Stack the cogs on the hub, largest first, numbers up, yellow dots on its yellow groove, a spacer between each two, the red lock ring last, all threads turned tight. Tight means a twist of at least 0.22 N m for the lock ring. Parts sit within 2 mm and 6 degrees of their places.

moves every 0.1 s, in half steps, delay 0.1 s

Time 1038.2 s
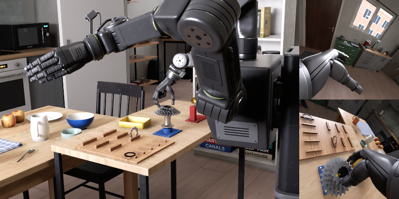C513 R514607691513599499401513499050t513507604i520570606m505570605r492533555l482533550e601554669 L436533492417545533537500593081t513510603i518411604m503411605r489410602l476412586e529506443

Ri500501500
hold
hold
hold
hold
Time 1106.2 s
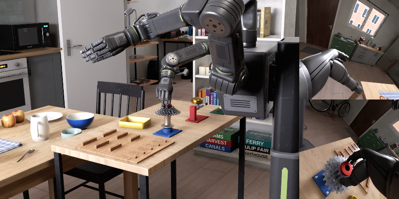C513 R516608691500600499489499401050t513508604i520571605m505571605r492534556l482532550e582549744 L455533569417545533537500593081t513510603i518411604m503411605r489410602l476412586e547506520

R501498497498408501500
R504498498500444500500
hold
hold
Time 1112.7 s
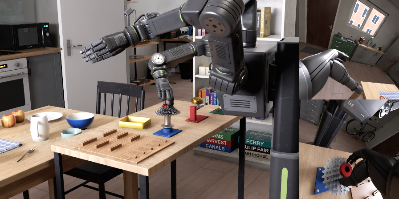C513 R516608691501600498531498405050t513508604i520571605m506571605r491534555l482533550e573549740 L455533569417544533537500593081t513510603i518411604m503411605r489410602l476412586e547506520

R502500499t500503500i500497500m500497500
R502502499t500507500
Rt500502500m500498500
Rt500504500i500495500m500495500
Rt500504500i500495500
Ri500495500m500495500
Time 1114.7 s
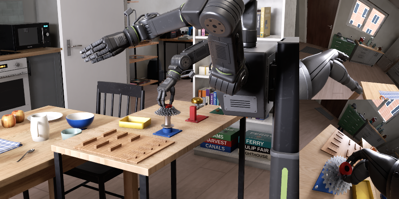C513 R516608691500600500419500441033t509518604i521564605m504564605r492534548l482534544e593542745 L454533569417545533537500593081t513510603i518411604m503411605r489410602l476412586e547506520

R504500498501628502500t511530489i497481495r500501499l500501499
R502500499502634504500e427502486
R502500499502626504500e403478473
R502500499502604504500e400456464
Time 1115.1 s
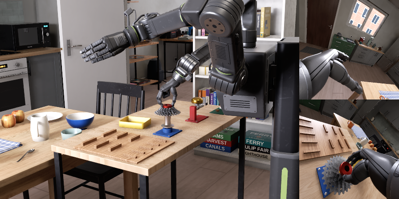C513 R517608691499600499402499520033t509518604i521564605m504563605r492535547l482535543e586546744 L455533569417544533537500593081t513510603i518411604m503411605r489410602l476412586e547506520

R502500499503572501500t512530489r500501499e422454466
R500500500503540501500
hold
hold
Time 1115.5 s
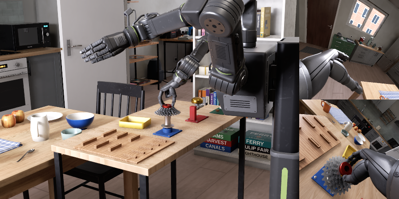C513 R517608691499600500413499549033t509518604i521564605m504563605r492536547l482535543e577541741 L454533569417545533537500593081t513510603i518411604m503411605r489410602l476412586e547506520

Rt514531488m500485495
hold
R502500499500520500500e476480483
R501500497500554500500e437434447
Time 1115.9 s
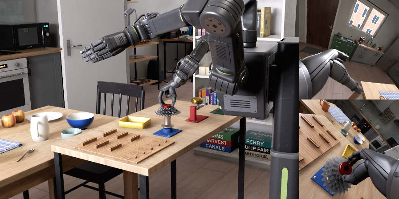C513 R517608691499600500414499551033t511517604i521564605m504563605r492536547l482535543e576540740 L455533569417544533537500593081t513510603i518411604m503411605r489410602l476412586e547506520

R499500498500566500500e425412428
R499500498503550501500
hold
Rt516532488i496481495
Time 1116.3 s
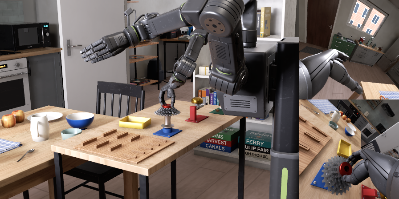C513 R517608691499600501432499573033t508517604i521563605m504563605r492536547l482535543e566529731 L454533569417544533537500593081t513510603i518411604m503411605r489410602l476412586e547506520

hold
hold
R500500500500524500500t518532488m500486495e477476473
R500500500500540500500e465462453
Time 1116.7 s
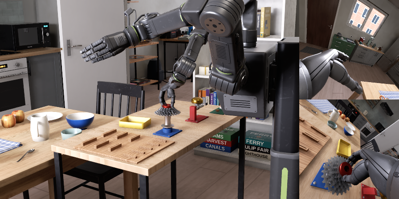C513 R517608691499600501432499574033t508517604i521563605m504563605r492536547l482535543e566528731 L455533569417544533537500593081t513510603i518411604m503411605r489410602l476412586e547506520

R500500500503538501500
R498500496503522501500
Rt519532487m500489497
hold
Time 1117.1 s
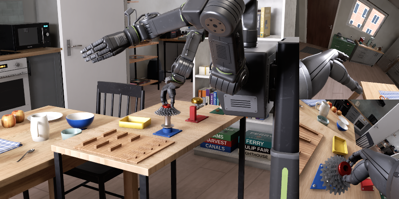C513 R517608691499600501446499584032t508518604i520564605m504560604r492536547l482535543e562524725 L455533569417544533537500593081t513510603i518411604m503411605r489410602l476412586e547506520

hold
R495500496500528500500e475478465
R495500496500550500500e464464442
R495500496500548500500
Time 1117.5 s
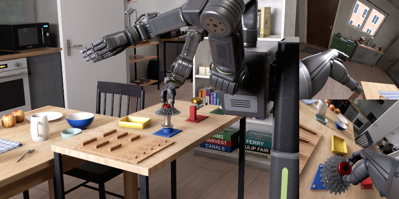C513 R518608691500600501456499590030t508518604i520563605m504559604r492536547l482535543e560521721 L455533569417544533537500593081t513510603i518411604m503411605r489410602l476412586e547505520

Rt507529490i499483496m500490496
hold
hold
R494500496501502502500
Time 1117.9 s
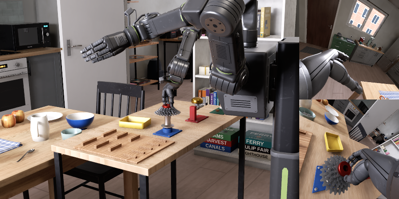C513 R517608691500600501467499594030t505519603i520563605m504559604r492536547l482535543e558519718 L455533569417544533537500593081t513510603i518411604m503411605r489410602l476412586e547506520

Rt511529490m501489496
hold
R494498496500502500500e495494491
R494498496500512500500e491486478
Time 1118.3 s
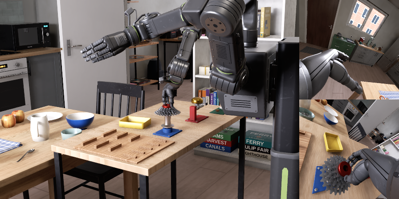C513 R517608691499600501468499595029t505519603i521563605m504559604r492536547l482535543e557519718 L455533569417544533537500593081t513510603i518411604m503411605r489410602l476412586e547506520

R494500496500524500500t512529490i497483496e484476461
R494500496500542500500e478470444
R494498496500554500500t514529490e475468434
R495498496500554500500e477474438
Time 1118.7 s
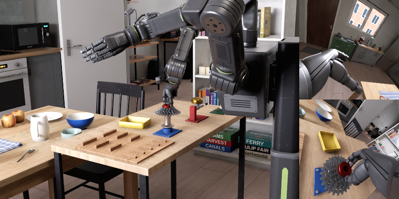C513 R517608691500600502484498599029t502520602i521562605m505560604r492536547l482535543e555516713 L455533569417544533537500593081t513510603i518411604m503411605r489410602l476412586e547506520

R496498497500546500500t519528490m499487495
R496498497500530500500t522528491
hold
Rt523526491i497484496m500489496
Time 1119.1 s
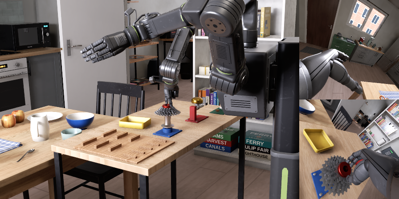C513 R518608691500600502508498600024t500523602i521562605m504558604r492536547l482535543e552513705 L455533569417544533537500593081t513510603i518411604m503411605r489410602l476412586e547506520

Rt524526490i497483496
hold
R493498499498506501500t525527490
R493498499498526501500e492494480
R492498497498546501500e485494467
R490498498500544500500
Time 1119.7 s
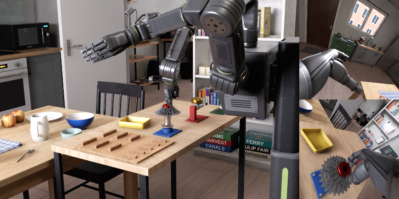C513 R518608691500600502516498599023t501523602i520561605m504557603r492536547l482535543e551512702 L455533569417544533537500593081t513510603i518411604m503411605r489410602l476412586e547506520

Rt513524491i498486496m500493497
hold
R485500501498504501500t515527490i498479495m500487496
hold
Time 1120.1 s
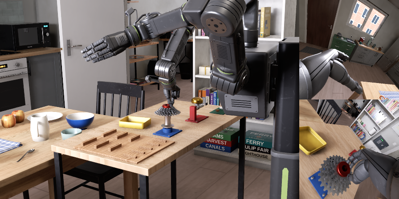C513 R518608691501600502530498595019t499527601i520561605m504555603r492536547l482535543e550512700 L455533569417544533537500593081t513510603i518411604m503411605r489410602l476412586e547506520

Rt514521493i498482496m501487496
R488502499t512511497i498487496m501493497r500499501l500500501
Rt512492503i499500499m501506500r500499503l501498504
Rt510479504i499509499m501514500r500498507l500499505
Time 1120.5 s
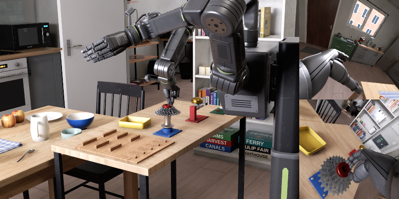C513 R518608691501600501532499595014t499532600i520561606m504556605r492535547l482535543e550512701 L455533569417544533537500593081t513510603i518411604m503411605r489410602l476412586e547506520

Rt511475505i500510500m501515501r500499505l501498506
Rt514474504i500509500m501512501l500499504
Rt514476502i500504500m500504500r500500502
Rt509490500i500500499
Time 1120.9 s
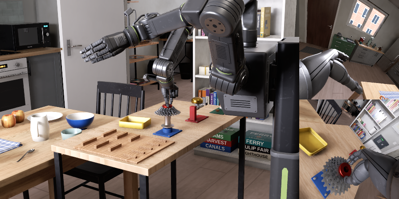C513 R516608690500600501531499595046t507512604i520571606m505571605r492534553l482533549e550512701 L454534568417545533537500593081t513510603i518411604m503411605r489410602l476412586e547506520

R505498502500496500500t502501500i500499500r500500502
R507496501500480500500t498506501m500499500
R504496500500458500500
R503498501500428500500e522478504
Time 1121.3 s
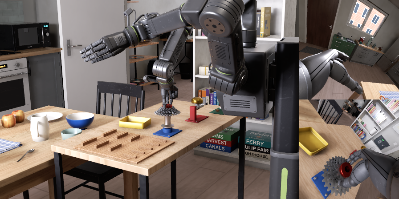C513 R516608691501600501525499597052t513506604i520571605m505571605r492534555l482533550e551511701 L454533568417544533537500593081t513510603i518411604m503411605r489410602l476412586e547506520

R503498501500402500500e533486535
R504498503500386500500
R505498502500380500500e555506582
R504500500498380501500e569530608
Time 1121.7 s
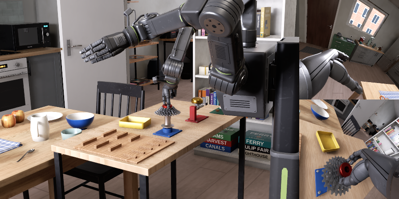C513 R516608691500600501469499595050t513508605i520571605m505571605r492534555l482533550e558509708 L454533568417544533537500593081t513510603i518411604m503411605r489410602l476412586e547506520

R504500500498380501500e587566639
R503500501499380503500e606602654
R504498503499384503500e621618644
R503498505500402504500e610610610
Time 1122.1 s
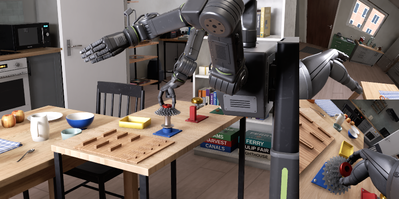C513 R516608690500600501419500558050t513508605i520571605m505571605r492534555l482533550e569518726 L454533569417545533537500593081t513510603i518411604m503411605r489410602l476412586e547506520

R503498505499424503500e588586571
R502498504499454503500
hold
hold
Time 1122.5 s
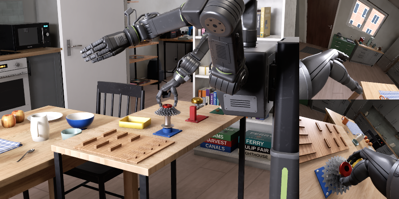C513 R517608691499600500400499510050t513508605i520571605m505571605r492534555l482533550e586534741 L455533569417544533537500593081t513510603i518411604m503411605r489410602l476412586e547506520

R500500500
hold
Rt500501500i500497500m500498500
R502500499t500502500i500498500e499508503
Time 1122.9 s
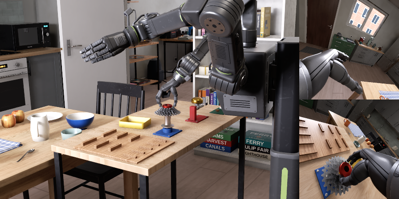C513 R516608691498600500400498509050t513508605i520571605m505571605r492534555l482533550e586534742 L454533569417545533537500593081t513510603i518411604m503411605r489410602l476412586e547506520

R501502497t501511499i500494500m500494499r500500499l500501499e497514504
Rt500503500i500496500m500496500r500500501l501500500
R502502499t500504500i500495500m500495501
Rt500499500i500495500m500496501l500500501
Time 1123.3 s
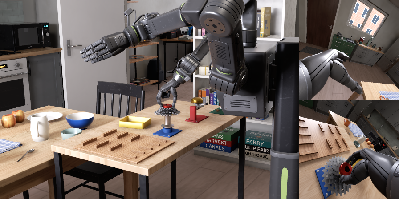C513 R516608691499600500400499509039t513514605i520566605m505566605r492534555l482533550e586535742 L454533569417544533537500593081t513510603i518411604m503411605r489410602l476412586e547506520

Ri500495500m500495500
Rt500511498i499495499m500495498r500500499l500500499
Rt502524494i499490497m500490496r500500497l500500498
Rt503534489i498485496m500486495l501500498
R503500501500506500500t503531490l501500498
R502500499500532500500t503531490i498483496m500484495r500500498l501500498e474520498
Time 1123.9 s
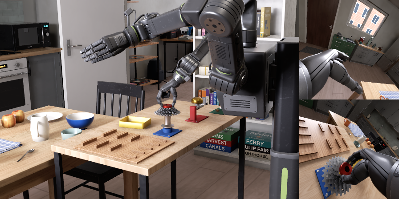C513 R516608691499600500400499509034t513516604i520563605m505563605r492534553l482533548e586535742 L455533569417544533537500593081t513510603i518411604m503411605r489410602l476412586e547506520

R502500499500560500500r500500498
R503500501501556502500t504531489r500500498l500500498
hold
Rt511532489m498483494r499500498l500500498
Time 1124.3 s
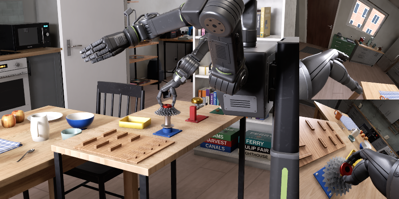C513 R516608690499600500406499535034t506517604i521562605m507564605r492534551l483533546e579538741 L454534568417545533537500593081t513510603i518411604m503411605r489410602l476412586e547506520

R505500504500504500500t514532489m498482494r499500498
hold
Rt515532489r500501498l500501499
Rt512525494i497488498m498486496
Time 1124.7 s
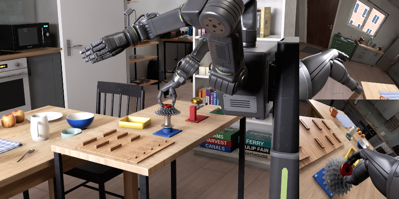C513 R516608690498600500407498537033t506517604i522562605m507564605r491534549l482533545e579538741 L454533568417545533537500593081t513510603i518411604m503411605r489410602l476412586e547506520

Rt504509499i499496499m499495499r501500500l501500500
Rt500499500i500501500m500501500r500499501l500499501
Rt500499500i500501500
Rt500498500i499501500m500502500
Rt500498500i499501500m500502500
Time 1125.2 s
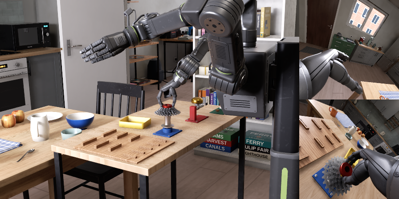C513 R516608690499600500407499538038t506515604i522564605m506566605r492533549l482533545e579538741 L454533569417544533537500593081t513510603i518411604m503411605r489410602l476412586e547506520

Rt501493500i499505500m500505500r500500501
Rt504492500i499508500m499509500r500500503l500500502
Rt505495501i499507500m499509500l501500503
Rt505498501i499502500m499507500
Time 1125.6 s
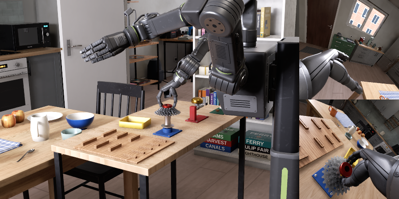C513 R517608691499600501407498538053t509508604i521572605m506574605r492533552l482533547e579538741 L454533569417544533537500593081t513510603i518411604m503411605r489410602l476412586e547506520

R502498499500496500500m499500500r500500502
R502498499500482500500m500495500l500500502
R503496501500460500500t501501500r500500502
R503496501500430500500e567522526
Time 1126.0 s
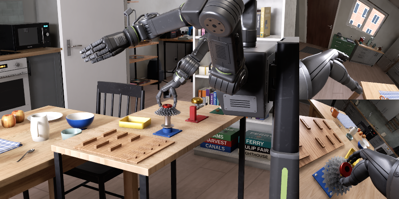C513 R516608690499600501405499532052t512507605i520571605m505573605r492533554l482533549e580538741 L454533569417545533537500593081t513510603i518411604m503411605r489410602l476412586e547506520

R504496503500410500500r500500501l500500501e577534528
R501496502498412501500r500500501e566538523
R501498502499428503500
R500498500497456504500
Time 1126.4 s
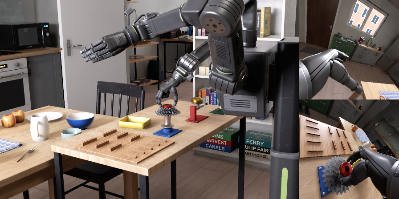C513 R517608691499600500402499480050t512508605i520571605m505571605r492533555l482533550e592543745 L455533569417544533537500593081t513510603i518411604m503411605r489410602l476412586e547506520

R500498500
hold
hold
hold
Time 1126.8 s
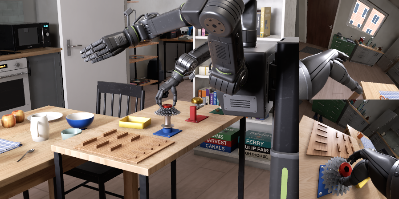C513 R516608691498600499404498471050t512508605i520571605m505571605r492533555l482533550e594544746 L454533569417545533537500593081t513510603i518411604m503411605r489410602l476412586e547506520

R502500499m500499500
R502502499502500499500t501507500i499496500m500496500r500501499
Rt500501500i500498500m500498500r500501500
Rt500504500i500495500m500495500
Rt500504500i500495500m500495500r500500501
Rt500504500i500495500m500495500
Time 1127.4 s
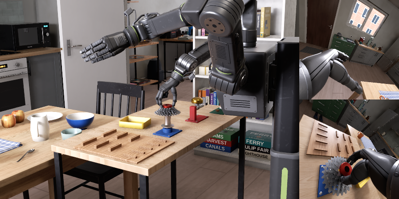C513 R516608691499600500404499471044t513511605i520568605m505568605r492534555l482533550e594544746 L454533569417545533537500593081t513510603i518411604m503411605r489410602l476412586e547506520

Rt500504500i500495500m500495500
Rt500507499m500496499
Rt501520495i499491498m500491497r500500498l500500498
Rt503531490i498485496m499486495l501500498
Rt503531489i498484496m499485495r500500497
R502500499500504500500t503532489i498482496m499483494l501501498
R502500499500532500500r500500498
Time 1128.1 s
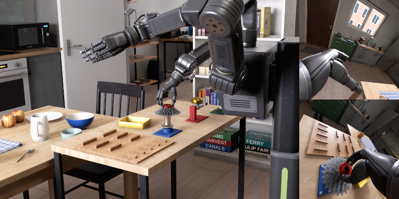C513 R516608691499600500404499472034t513517604i520563605m504563605r492534553l483533548e593544746 L455533569417544533537500593081t513510603i518411604m503411605r489410602l476412586e547506520

R502500499500558500500r500500498l500500498
R502500499499556503500m500483494r500500498l500500498
R501498502499534503500
Rt511532489m500482494r500500498l500500498
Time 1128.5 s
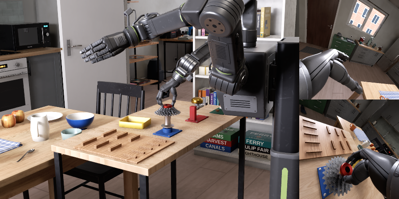C513 R516608690498600500400498499033t505517604i521561605m505564605r492534551l482533545e590545745 L454534568417545533537500593081t513510603i518411604m503411605r489410602l476412586e547506520

Rt514532489r500500498
hold
R502500504500504500500t515532489r500501498l500501499
R504500503500518500500e486490494
R504500503500530500500t516533488
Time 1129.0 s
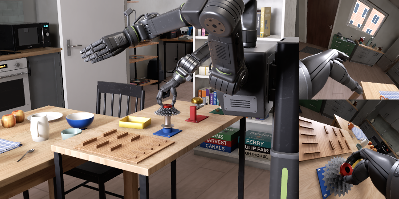C513 R516608690498600500400498500033t506517604i522561605m506564605r492534548l482534543e589545745 L454533569417544533537500593081t513510603i518411604m503411605r489410602l476412586e547506520

R504500503500528500500
Rt516533488r499501499l500501499
hold
Rt516533488i495483495
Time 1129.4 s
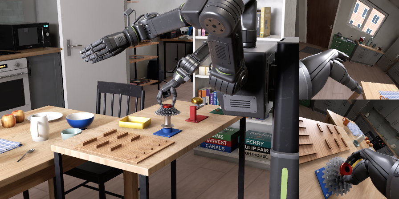C513 R516608690498600500401498513034t508517604i522562605m506564605r492535547l482534543e587544744 L454533569417545533537500593081t513510603i518411604m503411605r489410602l476412586e547506520

R503500501
Rt512525493i497486497m498486496
Rt504509499i500495499m500495499
Rt499500500i501500500m501501500
